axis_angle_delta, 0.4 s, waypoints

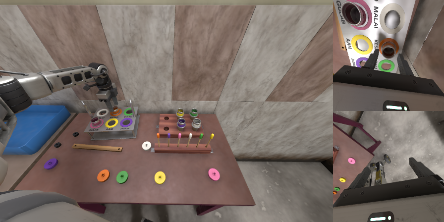R 270 -400 1053, 0 0 -100, -34 -94 0, 110. L 502 450 929, 1 0 -100, 97 23 1, 52. Base. Camera 120 23 1342, 70 21 -68, 28 -96 0

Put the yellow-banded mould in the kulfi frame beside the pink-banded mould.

right position: 0.0 0.0 0.0; rotation: -0.21 -0.19 0.96 0.6
left position: -0.5 -6.6 3.0; rotation: -0.30 0.95 -0.12 0.3
base: 0.0 0.0 0.0
